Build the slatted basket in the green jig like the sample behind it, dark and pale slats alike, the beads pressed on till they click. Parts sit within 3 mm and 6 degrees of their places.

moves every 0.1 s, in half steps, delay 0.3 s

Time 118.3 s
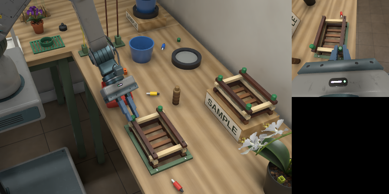C544 R490691421543567439418500443015e440567448

R500492500
R498492500
R498494500
hold
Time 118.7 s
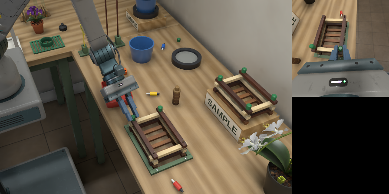C544 R490690421542568440418500442015e439566448

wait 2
R500502500
R500504500
R500504500
R500504500500502500519
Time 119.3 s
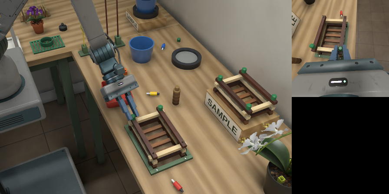C544 R490690421542569441418500442015e439566448

hold
R500500500500500500500
hold
hold
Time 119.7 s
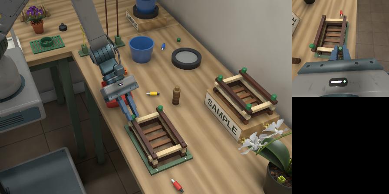C544 R490690421542568440418500443034e439566448

hold
R500486500
R500472502
R505462518500498500500
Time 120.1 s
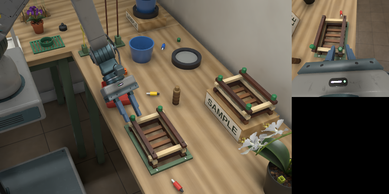C544 R490690421542568440418500443034e439566448

R514464539500494500500
R526474569500486500500
R535486592500478500500e497498522
R542496608500470500500
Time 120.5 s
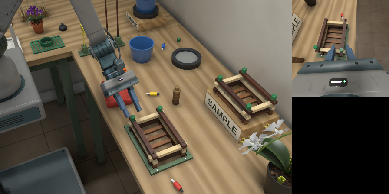C544 R491684425543568441419500441034e434562450

R544500612500466500500
R544500616500464500500
R544498616500464500500
R544500616500464500500
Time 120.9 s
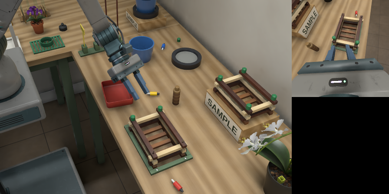C544 R499682445553568450431500427034e434563455

R542500616500464500500
R542500618500464500500
R542500616500464500500
R542500616500464498500
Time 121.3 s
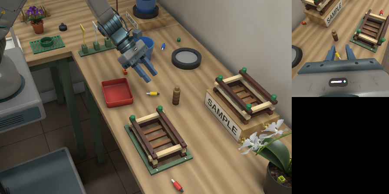C544 R508682468564569465452500412034e437565462

R540498616500464498500e521522523
R540498616500464500500e521524521
R540500616500466500500
R540502616500466500500
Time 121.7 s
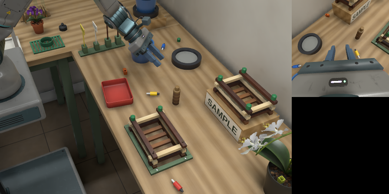C544 R517682492571568481475500403034e440569467

R540502616500464500500
R540504614500464500500
R540506614500464498500
R538508616502464498500
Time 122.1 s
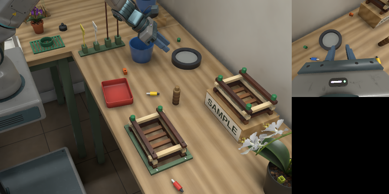C544 R525683515573569499499500400034e444575473

R536512616500464500500
R536516608500466500500e526554531
R533520602500468500500e526558531
R530524584502476500500
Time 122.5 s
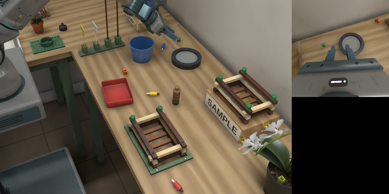C544 R533685539571568517523500403034e449584480

R522526569502484500500
R514526543500492500500
R507522520500496500500
R504512506
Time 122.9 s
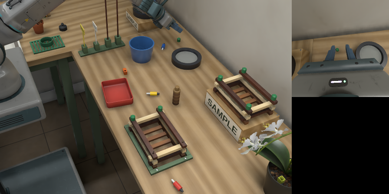C544 R539689557567568529540500408034e453595487

R504508502
hold
hold
R500498498500498500500
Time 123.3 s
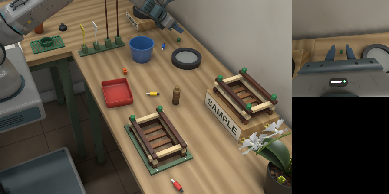C544 R540693560566569530542500409034e454599489

hold
R500500500
hold
hold
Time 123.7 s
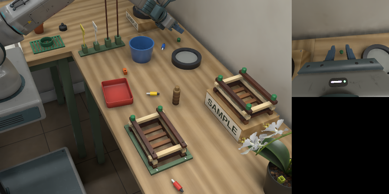C544 R540693560566569531542500409034e454599489

R502510498
R504522498
R504540500
R504548502
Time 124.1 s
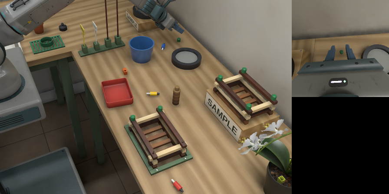C544 R540693560566568531542500409034e455599489

R502544500
R502534500
R500524500
R500520500
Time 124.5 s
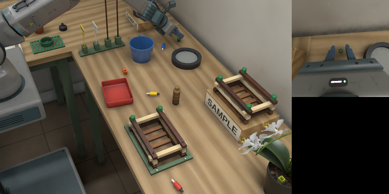C544 R541702560566569531542500409034e457606490

hold
R500504498
hold
hold
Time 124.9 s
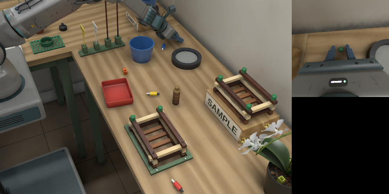C544 R541706560566569531542500409034e458609491

R500500500500500500466
hold
hold
hold
hold
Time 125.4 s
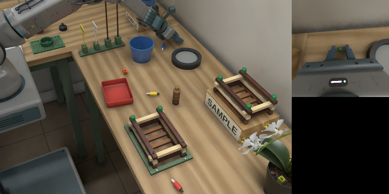C544 R541706560566569531542500409015e458609491

hold
R500486500
R498468496
R495450480500502500500
R490442455500506500500e490440463
R484440427500512500500
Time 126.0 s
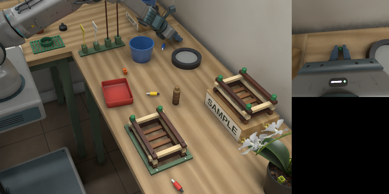C544 R541703559566568531542500409015e457606490

R479444407500516500500
R475450397500520500500
R476456391500522500500
R476462387500522500500
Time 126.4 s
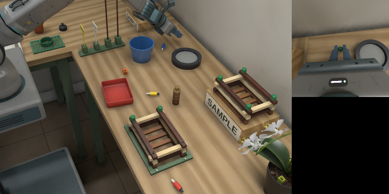C544 R538692547568568526536500407015e454593482

R474468383500522500500
R474474383500522502500
R474480383500522502500
R474486381500522500500e477462447
